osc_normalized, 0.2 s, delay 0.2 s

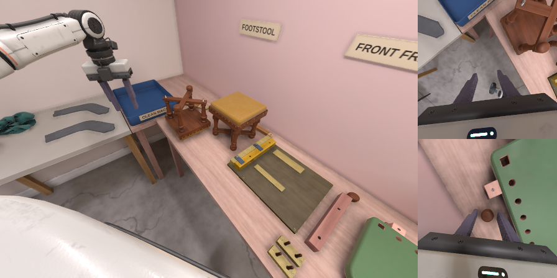R 402 -691 746, 0 0 -100, -40 92 0, 58. L 498 506 999, 0 0 -100, 50 -87 0, 58. Base. Camera 146 27 1313, 66 23 -72, 33 -94 0

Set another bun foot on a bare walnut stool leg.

[0.000, -0.003, 0.002, 0.000, 0.000, 0.000, 0.72, 0.000, 0.000, 0.000, 0.000, 0.000, 0.000, 0.09, 0.000, 0.000, 0.000]
